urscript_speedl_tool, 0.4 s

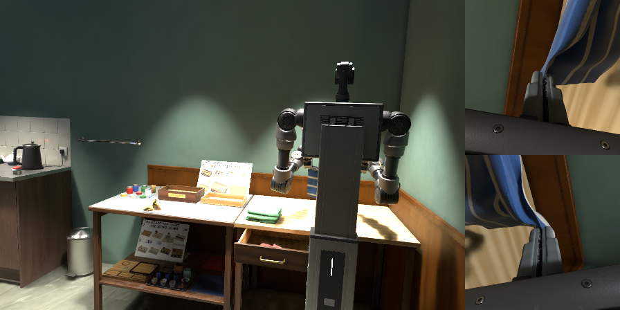R 824 311 2066, 3 55 84, 15 -83 54, 2. L 544 309 2148, 42 55 73, -15 83 -54, 3. Base. Camera 1423, 0 12 99, 100 -3 0

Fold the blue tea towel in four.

speedl(in_tool([0.002, 0.001, 0.001, 0.00, 0.00, 0.00]), a=5) # right
rq_move(248) # right
speedl(in_tool([-0.003, 0.001, -0.002, 0.00, 0.00, 0.00]), a=5) # left
rq_move(247) # left
set_base([0.000, 0.000, -0.038])
